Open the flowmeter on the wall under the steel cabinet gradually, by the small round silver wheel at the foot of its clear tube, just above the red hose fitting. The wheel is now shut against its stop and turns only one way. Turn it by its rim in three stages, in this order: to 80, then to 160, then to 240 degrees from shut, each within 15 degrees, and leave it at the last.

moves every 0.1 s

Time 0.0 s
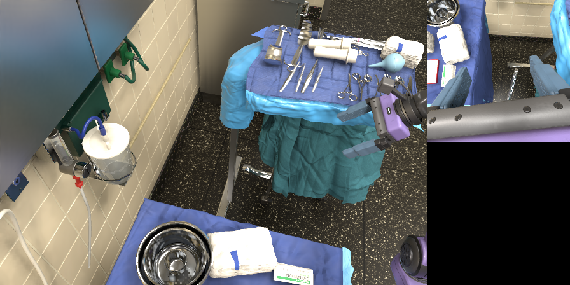C550 R574652384431571514507487599094e605595311

R500500500500500500494
R499500500
R497501500501499499488
R493503499501498498500
R488504498502497496494
R481506498504496494500
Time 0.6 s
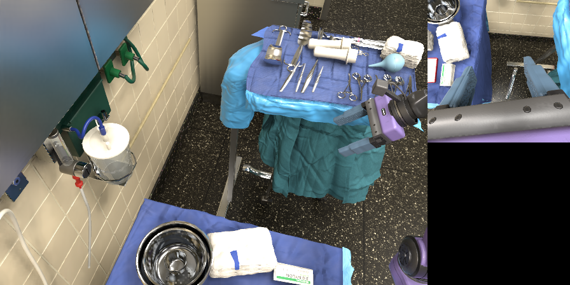C550 R571653383433573513504485599076e603595311

R475509497506494493494
R467512496507492491500
R460514495509490489500
R453516495511489489500
R447517495513487489500
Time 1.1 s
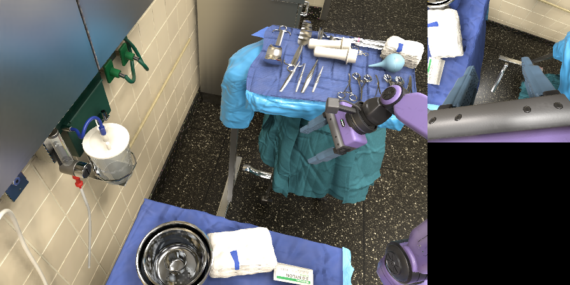C550 R552660381444581516484471594070e598595309

R443518495515486489500
R440518495517486490500
R439518496517487492500
R439517497517487494500
R439517497518487496500
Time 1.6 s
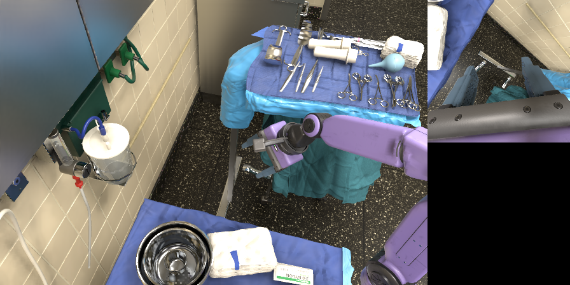C550 R519670378453584528455450574070e583595313

R439516498518487498500
R439515499518487500500
R440514499518487501500
R441513500517488503500
R443512501517488505500
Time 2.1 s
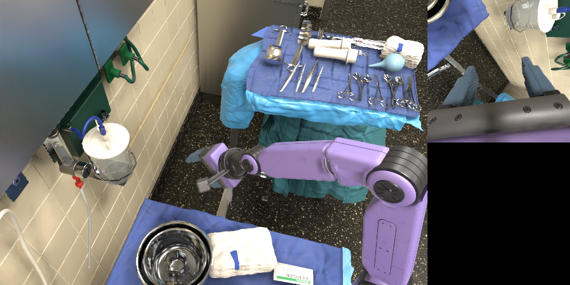C550 R485678377444572542441430541070e560599318

R443511501516488507500
R444511502516488509500
R446510504515488511500
R448508504514488513500
R450507504513488514500
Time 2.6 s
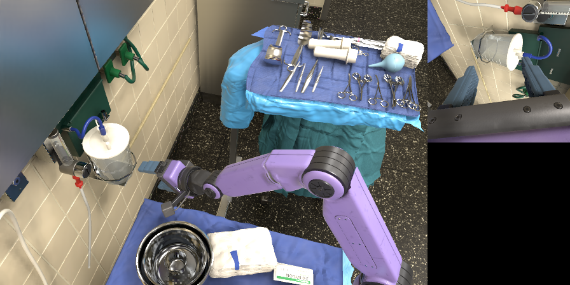C550 R454684377423547544450414504070e541611328

R454506505512488515500
R459504507511489515500
R464502507510490515500
R471502507508491514500
R478501507507493512500
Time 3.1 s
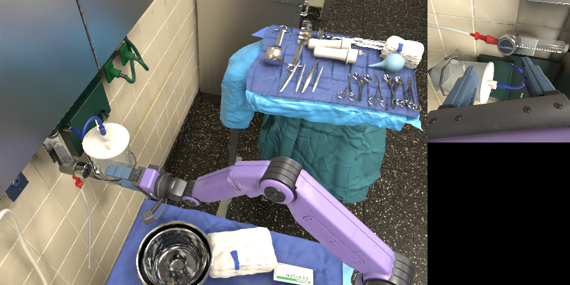C550 R432686378407515532477405479070e528630337

R484500507506495510500
R488500505505496508500
R493500504503497505500
R496500503501498503500
hold
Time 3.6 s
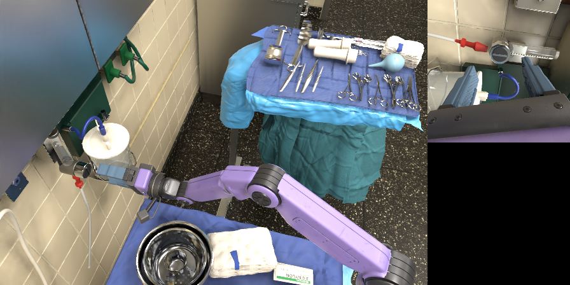C550 R426686380403501526492405471070e524640341

hold
hold
R497500500
R494500500501500500500
R488500501
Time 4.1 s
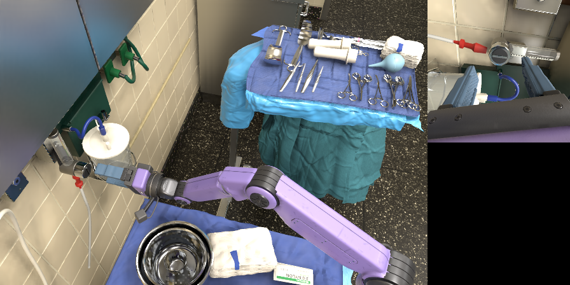C550 R424686380403500526492405470070e524641341

R482500503500501500496
R478499504
R476499505500500500490
R477500506
R480500505500500500494
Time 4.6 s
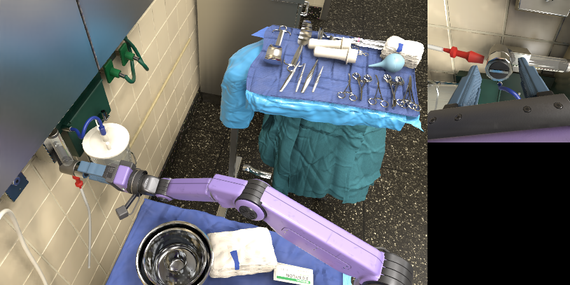C550 R411686382403500526492405470054e519651340

R487500503
R493500502
hold
hold
R500500501
R500500501500501500466
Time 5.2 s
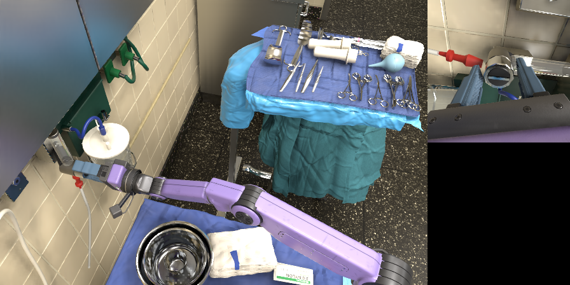C550 R409685383403500526492405470054e517656339

hold
hold
hold
hold
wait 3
R500501500504500499500
